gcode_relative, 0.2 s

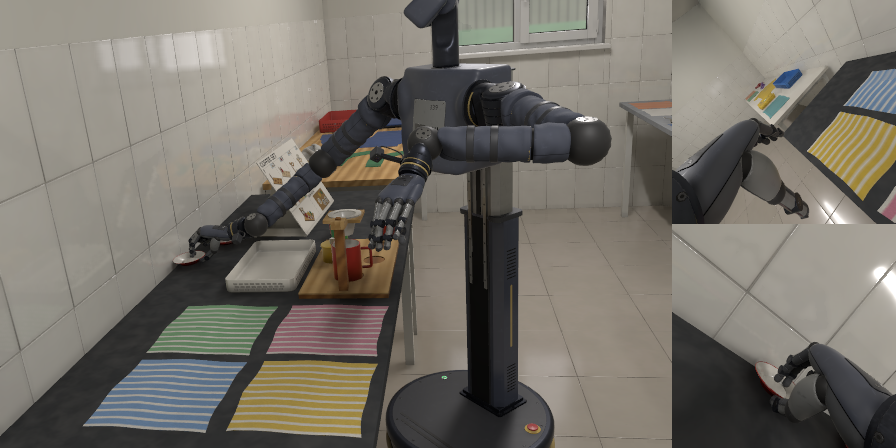R 617 -557 28, 44 -42 -79, 57 -54 61, 19, tips 15 25 125, 24 58 126, 6 59 125, -10 40 66, -21 39 59. L 551 358 283, 24 10 -97, -88 -39 -26, 96, tips 15 12 123, 21 -104 125, 4 -106 126, -13 -106 122, -28 -104 102. Base. Camera 1267 1295 706, -51 -80 -31, -83 56 -8

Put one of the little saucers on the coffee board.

T1 G91 G1 X-0.6 Y0.8 Z1.4 A0.0 B0.0 C0.0 S13.0
T1 M100 (index) 0.0 -4.3 0.1
T1 M100 (middle) 0.0 -3.2 0.0
T2 G91 G1 X0.0 Y0.0 Z0.0 A0.0 B0.0 C0.0 S95.5
